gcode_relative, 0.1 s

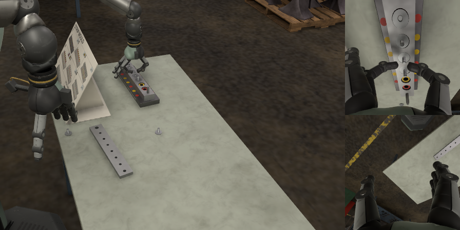R 487 -272 417, 0 0 -100, 0 100 0, 126, tips 0 -75 145, 23 74 147, 0 74 147, -23 74 147. L 444 605 73, 1 0 -100, 89 45 1, 18, tips 0 19 129, 23 -94 136, 0 -16 131, -23 -93 136. Base. Camera 864 -901 1008, -12 79 -60, 98 19 6

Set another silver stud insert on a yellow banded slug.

T2 G91 G1 X1.7 Y-19.1 Z6.2 A0.0 B0.0 C0.0 S17.1
T2 M100 (index) 0.0 -1.1 -1.0
